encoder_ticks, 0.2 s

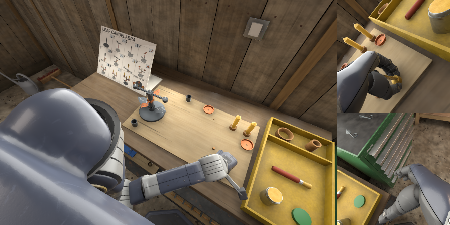R joints 82 5 -7 131 36 -110 35, 288 -407 204, 51 47 -72, 33 -88 -34, 96, tips 15 -12 123, 21 106 124, 4 106 125, -13 107 122, -28 104 102. L joints -41 -2 5 103 -16 -67 27, 399 22 25, 0 0 -100, -98 19 0, 14, tips 16 -30 124, 24 -59 125, 6 -58 125, -10 -40 63, -21 -39 57. Torso joints 654. Base. Head 41 51. Camera 89 49 689, 47 41 -78, 66 -75 0
2979,2109,1966,3536,2456,795,2449,96,15,-12,123,21,106,124,4,106,125,-13,107,122,-28,104,102,1581,2020,2107,3224,1870,1282,2354,14,16,-30,124,24,-59,125,6,-58,125,-10,-40,63,-21,-39,57,654,0,0,2048,2515,2634

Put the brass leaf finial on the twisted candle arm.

2979,2109,1966,3536,2456,795,2449,96,15,-12,123,21,106,124,4,106,125,-13,107,122,-28,104,102,1583,2030,2106,3249,1873,1248,2342,0,16,-41,121,23,-52,123,6,-52,123,-10,-40,60,-20,-39,55,654,0,0,2048,2514,2634
